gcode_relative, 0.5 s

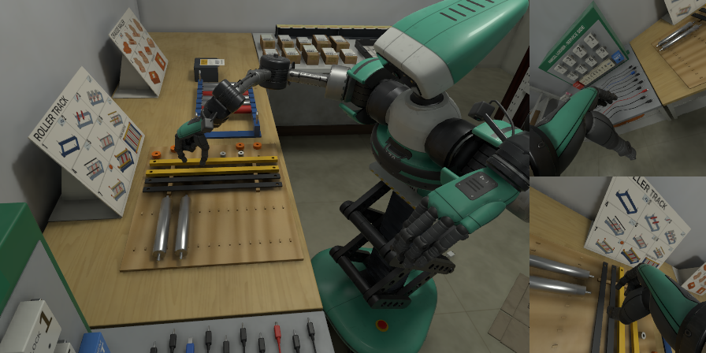R 639 -228 135, -1 1 -100, 78 -63 -1, 22, tips 15 21 125, 15 72 126, 6 44 74, -10 41 66, -21 40 59. L 419 344 301, 0 1 -100, -99 16 0, 96, tips 15 12 123, 21 -106 124, 4 -106 125, -13 -107 122, -28 -104 102. Base. Camera 827 559 710, -36 -70 -62, -90 43 4

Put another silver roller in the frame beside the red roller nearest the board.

T1 G91 G1 X55.1 Y93.3 Z-19.6 A-0.2 B-0.1 C15.2 S22.3
